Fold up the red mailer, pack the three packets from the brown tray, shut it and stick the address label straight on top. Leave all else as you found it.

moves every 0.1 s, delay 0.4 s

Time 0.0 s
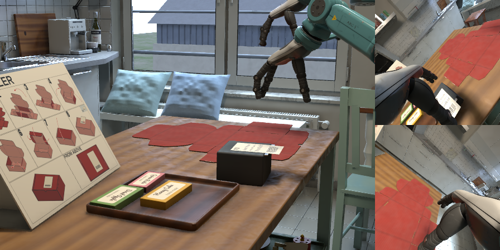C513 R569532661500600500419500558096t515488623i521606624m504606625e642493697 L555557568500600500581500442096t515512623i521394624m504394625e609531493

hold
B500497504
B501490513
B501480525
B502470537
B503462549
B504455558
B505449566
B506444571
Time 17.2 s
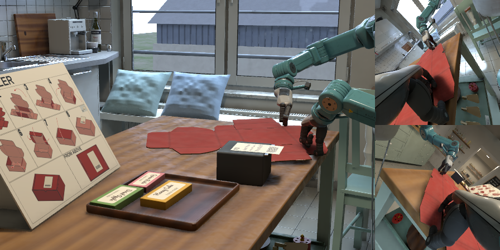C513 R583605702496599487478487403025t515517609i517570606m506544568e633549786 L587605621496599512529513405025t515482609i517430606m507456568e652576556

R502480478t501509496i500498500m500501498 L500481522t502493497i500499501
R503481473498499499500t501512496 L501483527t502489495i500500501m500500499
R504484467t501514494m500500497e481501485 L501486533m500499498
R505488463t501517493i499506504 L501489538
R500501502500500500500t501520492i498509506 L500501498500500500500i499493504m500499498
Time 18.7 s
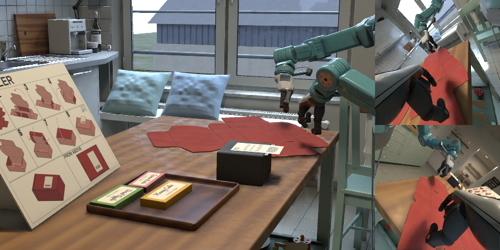C513 R583593696496599488477487404025t516519606i516575608m507543569e628546784 L586593626495599511530512405025t516481607i517425608m506456569e645573557

R452499513501496505500 L461499500498497505500
R453498513501496505500 L462498500499497505500
R453498513501497506500 L461498501498496506500
R453499513501497506500 L461499501498496506500
R453498513501496506500 L461499500498496506500
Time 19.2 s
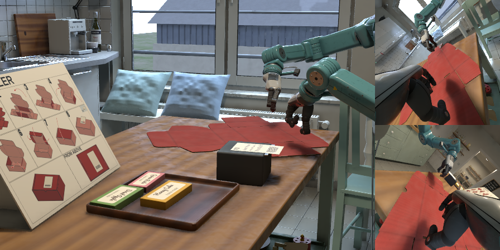C513 R567593701491599488482487403027t516518606i516576608m507543574e624547780 L573593627490599509533512406027t516482606i516424608m506457574e638573562

R453498513501496505500 L463501500498497506500
R452498513501497505500 L466504500498497505500
R455503512501497506500 L470508501499497505500
R461511511501498505500 L476513501499498504500
R473520507501499504500 L484519501
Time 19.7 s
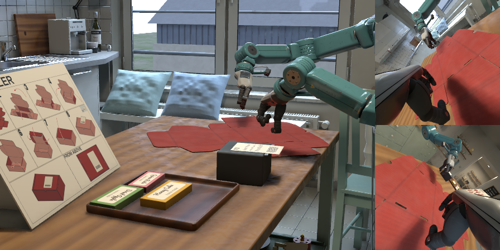C513 R542592708483598488491486401027t516518606i516576608m507543574e613548769 L552592627480598505537513408027t516482606i516424608m506457574e628570570

R487529503 L492524501500499501500
R496527501501500501500 L497520501500499501500
R499514500 L500510501
L500502500
hold
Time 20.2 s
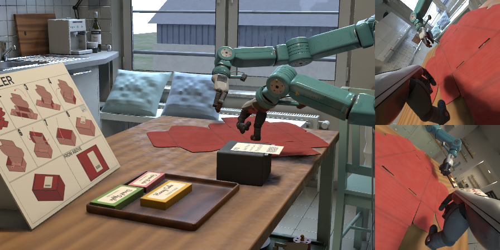C513 R525599712477597487495486401027t516518606i516576608m507543574e603547751 L541600628475597503540513409027t516482606i516424608m506457574e624570576

hold
hold
R500505500 L500504501
R500509500 L500509501
R500511499 L500511502
R500509498 L500510503
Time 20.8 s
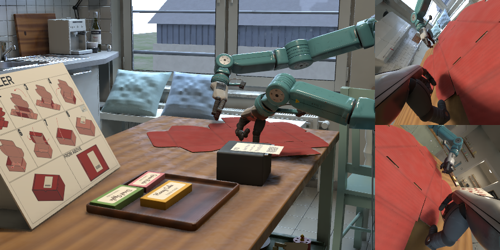C513 R525603712477597488495487401027t516518606i516576608m507543574e603548750 L541603628474597503540513409027t516482606i516424608m506457574e625571576

R501505494 L500506506
R502501490 L498502507
R505501487500502497500 L494501499501502497500
R507501484499505494500e502502506 L491501489502505495500
R508501480498506493500t502501500e502502505 L489501483503507494500t501499500
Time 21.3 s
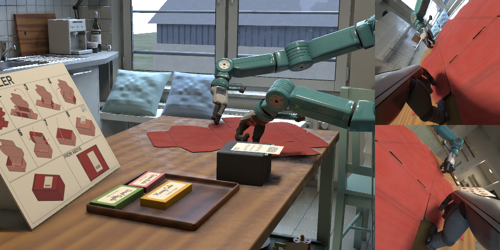C513 R525607711477597488495487401027t516518606i516576608m507543574e603550747 L541607629474597503540513409027t516482606i516424608m506457574e625572578

R509501479498507493500t502502499 L489501482504507493500
R509501480498507492500t503502499 L489501481504507493500t501498500
R509500481498506493500t503503499 L490500483503506494500
R506495485499504495500 L494495491502504496500
R503488491 L498488500
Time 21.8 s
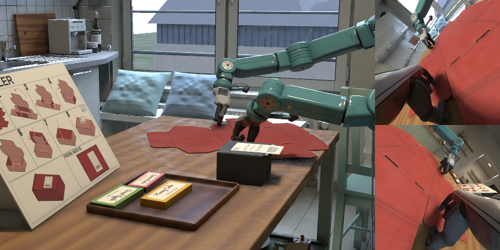C513 R529607704484598489486487402028t515516607i516576608m507543574e604551750 L537607624483598507533513407028t516483607i516424608m506457574e619566580

R501482493499500498500t501503499 L499482506501500499500
R501480491 L499479509501500499500t501497498
R501479487499500498500 L499478513501500498500t501496498
R501479483499500498500t501504498 L499479517
R501482480499500498500 L498482521501500498500t501496498
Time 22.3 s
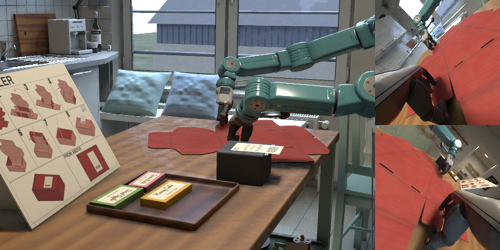C513 R531603699491599489479487403028t516517607i516576608m507543574e604550751 L534603619490599511529513405029t516484608i516424608m506457574e613559583

R501485478499500498500 L498486523
R501490476499500498500 L498491525501500498500
R501494475499500498500 L498495526501499498500t500499500
R500496475499503498500t500499501 L497499526501497498500
R499498476500507498500e497496493 L497503525501493499500t499501501
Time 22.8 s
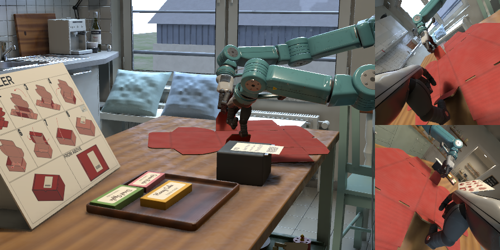C513 R532592692494599488479487403024t517520605i516576608m507543574e602546749 L534592626493599511529513405025t517481606i516424608m506457574e610555585

R498502476500511499500t499498501e498498496 L496506524501489499500t499502501
R498505478500513500500e500501498 L496505522501487500500
R498509482499515500500t499499500e502503500 L496507518501485500500t500502501
R497510486499517500500t499499500e502503501 L495510514500484501500
R497511490500518501500 L495511510500482501500
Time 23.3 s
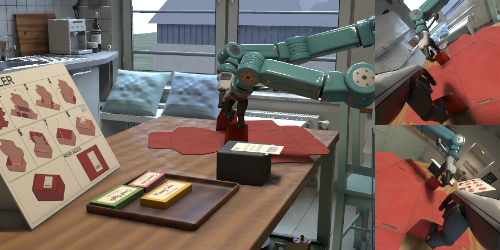C513 R531591679496599488469487406025t517519606i516576608m507543574e599545744 L533591639495599512538513408025t516480606i516424608m506457574e609556591

R497511492500518501500 L496511507500481500500
R497512494500519500500 L496511505500481500500
R497512495500519500500 L497512505500482500500
R497513497500519500500t501500501 L497513504500482501500
R497513497499519500500 L497514503500482501500
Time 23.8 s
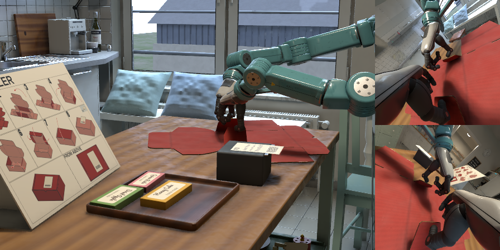C513 R530596672492599489443487419027t516518606i516576608m507543574e600546744 L531596646492599510564513424027t516482607i516424608m506457574e612562593

R498513498499516500500 L497514502501484501500
R498512498500512501500 L498512502500488500500
R499508499500507501500 L499508501500493500500
Rt500500499 L500503500
hold
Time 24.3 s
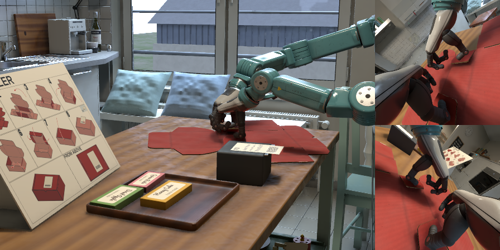C513 R528603670489599492420487442027t516518607i516576608m507543574e601549742 L529603648488599507585514449027t516482607i516424608m506457574e616568595

hold
R500495502 L500495498
R500487503 L500487496
R501474506500497500500e497484511 L502474493500502500500
R503464509500494500500e497478517 L504464491500505500500t500500499
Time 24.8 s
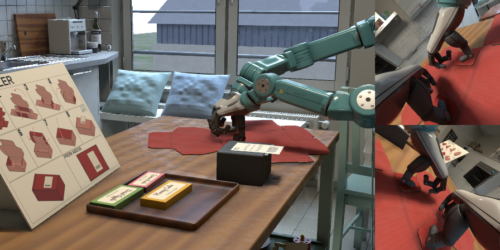C513 R528604670488599492416486447027t516518606i516576608m507543574e601550741 L529604648488599507588514454027t516482607i516424608m506457574e617569596

R507460514500492500500 L509460488500509500500
R513465519500490499500 L515465484500511500500
R522476526500486499500 L525476478500514500500t500500501
R530488531500483500500 L533489472500517499500
R534496534500481500500 L538496470500519499500
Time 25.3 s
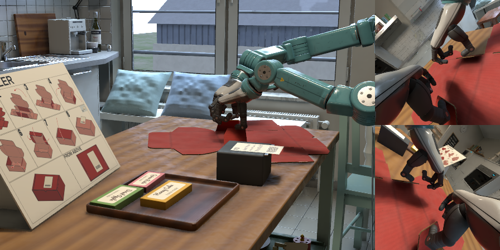C513 R529590674488599492420486441027t516518606i516576608m507543574e600542748 L531590644488599507584514448026t516482606i516424608m506457574e615566591

R535498534500481499500 L539498470500519499500
R538500533500482499500 L542500471500518499500
R541503531500482499500 L544503473500518499500t500500499
R544506527500483499500 L547506479500517499500
R547510522500484499500e527498527 L549510484500516499500
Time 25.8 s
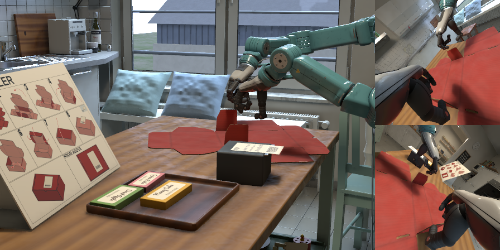C513 R545583690491599489441486421027t516518606i516576608m507543574e610539769 L547583630490599510565514426027t516482607i516424608m506457574e623567573

R548513516500485499500 L550513489500515499500
R548516512500487499500 L549516493500513499500
R543522509500489499500 L544522497500511499500
R535527507500492499500 L536527498500508499500
R521532503500495499500 L521532499501505499500
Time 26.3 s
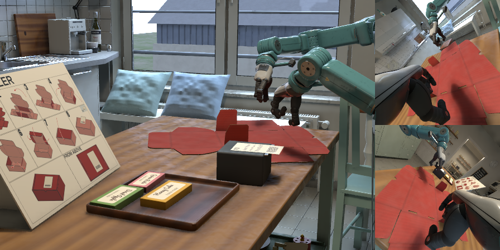C513 R569587702494599487466486407027t516518606i516576608m507543574e625539784 L572587619493599512541514410026t516482606i516424608m506457574e639569558

R508533500 L508533500
R501523499 L501523501
hold
hold
hold
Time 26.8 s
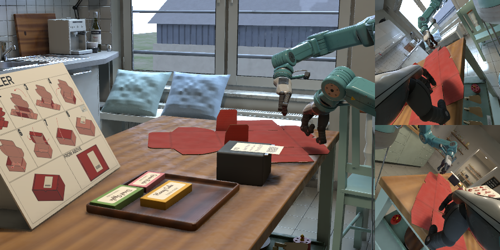C513 R584601704497599487478486403027t516518606i516576608m507543574e633543788 L587601618496599513529514405026t516482606i516424608m506457574e653573553

R500506500 L501504501
R501512500 L501509502
R502515500 L502511502
R501513499 L502510503
R501508495 L501506506
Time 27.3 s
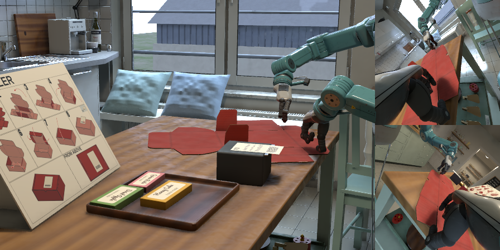C513 R584604704497599487478486403027t516518606i516576608m507543574e633544788 L587603618496599513529514405026t516482606i516424608m506457574e653574553

R501503491 L500500509
R501496492e494497497 L499495508
R501489494t500501500 L499488506
R500483493500499500500i500502501 L500482506
R501479491t500503499 L500480508
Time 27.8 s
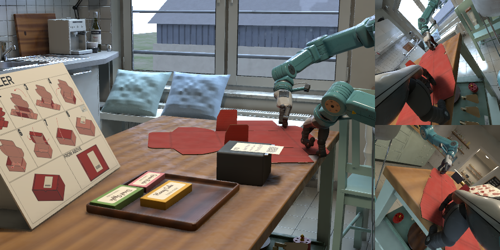C513 R584608703497599486478486403027t516517607i517574606m507543574e632546787 L588607620496599513530514405027t516483606i516424608m506457574e654575555

R501478488t501504499i499500500 L500480512t501497499
R501479484i500499500 L499480516
R501480481t501504499 L499482520
R502483478t501505498 L498486523t502496499
R502487476 L499490525t501496499
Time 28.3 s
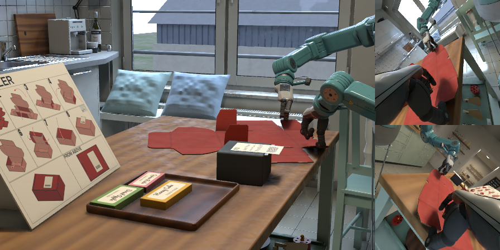C513 R584600700497599487479487403029t515516607i516576608m507543574e630543787 L588599623496599513529513405029t516484607i516424608m506457574e650574555

R501488477500501500500t501503499 L498491524500499500500
R501491477500503500500t500500501 L498494524500496500500t500501500
R500496476500506500500t500498501 L497498524500493500500
R499501476500510500500 L496502523500490500500t499502501
R499505477500513501500t500498500 L496505521500487501500
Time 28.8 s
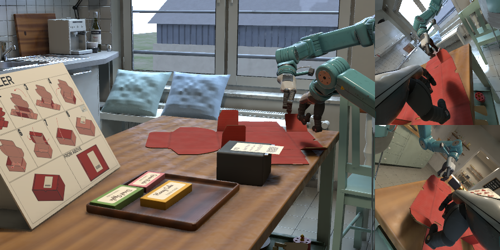C513 R585592690497599487479487403024t516520605i516575608m507543574e624543782 L587591634496599513530513405025t517480606i516424608m506457574e642575561

R498508481500515501500 L496508518501485501500
R497510485499516500500e495513488 L496510514501484500500
R497510489499518500500 L496511510500482500500
R497510492500519500500 L496511507500481500500
R497511494500519501500 L496511505500481500500
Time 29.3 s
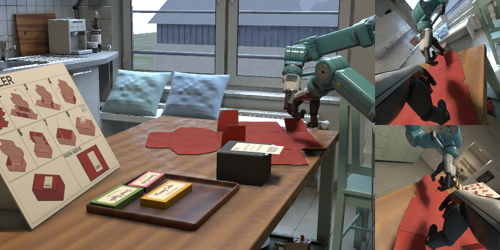C513 R584593678495599488461487409026t516518606i516575608m507543574e618547774 L585593646493599512548514413027t516482607i516424608m506457574e640579569

R497512495500519501500 L496512504500481501500
R497513496500520500500 L497512504500481501500
R497513497500519500500 L498513503500482500500
R498513498500516501500 L498513502499485500500
R499513498500512501500 L498512501499488500500
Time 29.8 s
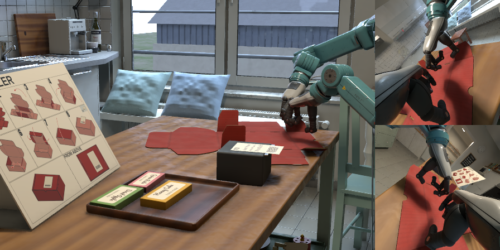C513 R582598674491599490433487427026t516518606i516575608m507543574e617557768 L583599649490599509574514434027t516482607i516424608m506457574e644586577

R499508499500507500500 L499508500500493501500
R500503500 L500503500
L500501500500500500500
L500500500
hold
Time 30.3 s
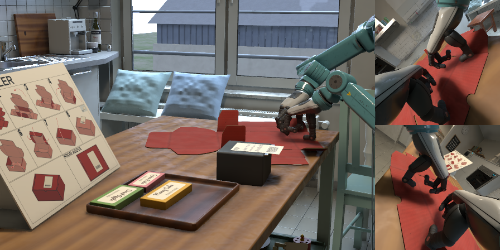C513 R581604672489599492417486447026t516518606i516575608m507543574e619565762 L582604650488599507588514454027t516482607i516424608m506457574e649591583

R500498500 L500498500500501500500
R501486503500496500500 L499487499500508500500
R501475507500492500500e494479513 L498477496500515500500
R501476513500487500500 L498476489500519500500
R502484519501484500500 L500482481500519500500
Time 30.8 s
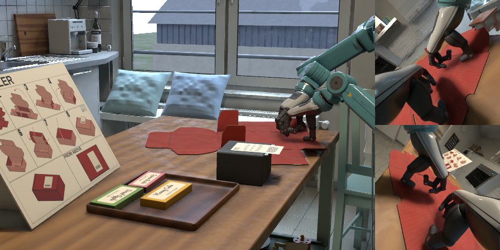C513 R581604673489599492416486447026t516518606i516575608m507543574e619565762 L582604650488599507588514454027t516482607i516424608m506457574e649591583

R503490523500482500500 L501489472500519500500
R503494524500482500500 L502494466500519500500
R503497525500482499500 L502497462500519499500
R503498525500482499500 L503497462500519499500
R502497526500482500500 L504497462500519500500
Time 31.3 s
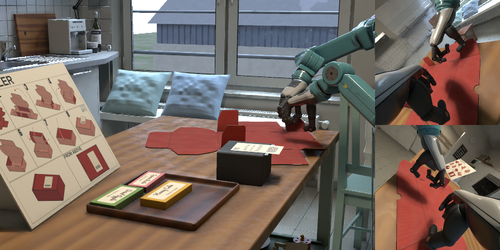C513 R582595680490599491432486428026t516518606i516575608m507543574e620553774 L582595643490599510569514429027t516482607i516424608m506457574e643582571

R503498525500482500500 L504498462500519500500
R503504524500483499500 L504502463500519499500e507487484
R503512522500484499500 L503509466500517499500
R502523514500489500500 L502522479500512499500
R501531504 L501531492
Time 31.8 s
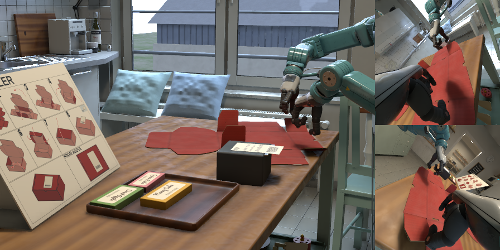C513 R584593693494599488458486410026t516518606i516575608m507543574e628542785 L583593623494599512541514410027t516482607i516424608m506457574e647571554

R501528498 L501530501
R501520496 L500522503
R500510498 L500511503
R500504499 L500504501
Ri500501500
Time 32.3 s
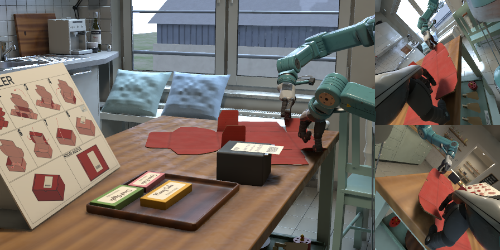C513 R585604699496599487473486405026t516518606i516575608m507543574e631544786 L584604614497599513524514404027t516482607i516424608m506457574e651572553

hold
R500500499 L500501501
R500500493 L500500507
R500499486 L500499514t501500499
R499494485e490499493 L500496516
R499489488 L500492514
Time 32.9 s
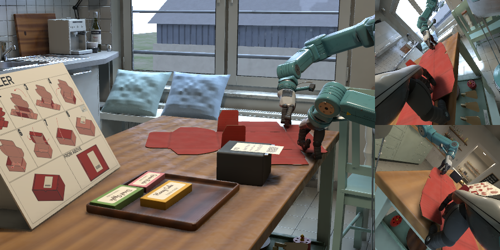C513 R585607698496599487473487405027t516518606i516576607m507543574e630545786 L584607614497599513525513404027t516482607i516424608m506457574e651573554

R500484489 L500485511
R501482489 L500481510t499500500
R500482487 L500479512
R500483484 L500481515
R500485482 L500484519
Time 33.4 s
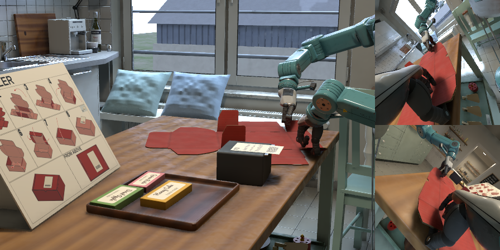C513 R585604692496599487473487405027t516518606i516576607m507543574e626545783 L584605621497599513525513404027t517482606i516424608m506457574e648574556

R500488480500501500500 L500488520
R499492478499505500500 L499491522501497501500
R498495478500508500500 L498495523500492500500
R498499479500511500500 L497499523500489500500
R497501479500514500500t500502500 L496502522500486500500t501499500
